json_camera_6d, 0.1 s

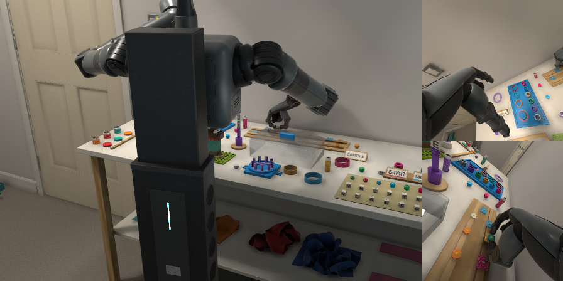R 287 -52 1949, 3 92 39, -77 -23 60, 6, tips 17 29 108, 25 60 110, 6 44 66, -13 41 59. L -96 -343 1817, 3 93 38, -30 37 -88, 71, tips 17 13 122, 29 -105 124, 6 -44 75, -13 -40 67. Base. Camera 725, -3 -93 -38
{"right": {"position": [0.287, -0.052, 1.949], "rotation": [-0.641, 0.313, -0.701, -0.767, -0.227, 0.600], "gripper": 0.006, "thumb": [0.017, 0.029, 0.108], "index": [0.025, 0.060, 0.110], "middle": [0.006, 0.044, 0.066], "ring": [-0.013, 0.041, 0.059]}, "left": {"position": [-0.096, -0.343, 1.817], "rotation": [0.954, 0.081, -0.288, -0.297, 0.369, -0.881], "gripper": 0.071, "thumb": [0.017, 0.013, 0.122], "index": [0.029, -0.105, 0.124], "middle": [0.006, -0.044, 0.075], "ring": [-0.013, -0.040, 0.067]}, "base": [0.000, 0.000, 0.000]}

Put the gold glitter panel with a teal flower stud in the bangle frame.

{"right": {"position": [0.287, -0.065, 1.938], "rotation": [-0.665, 0.262, -0.699, -0.747, -0.258, 0.613], "gripper": 0.000, "thumb": [0.018, 0.033, 0.107], "index": [0.025, 0.056, 0.108], "middle": [0.006, 0.044, 0.066], "ring": [-0.013, 0.041, 0.058]}, "left": {"position": [-0.079, -0.351, 1.813], "rotation": [0.941, 0.084, -0.327, -0.333, 0.398, -0.855], "gripper": 0.060, "thumb": [0.017, 0.005, 0.124], "index": [0.028, -0.092, 0.126], "middle": [0.006, -0.044, 0.076], "ring": [-0.013, -0.040, 0.067]}, "base": [0.000, 0.000, 0.000]}
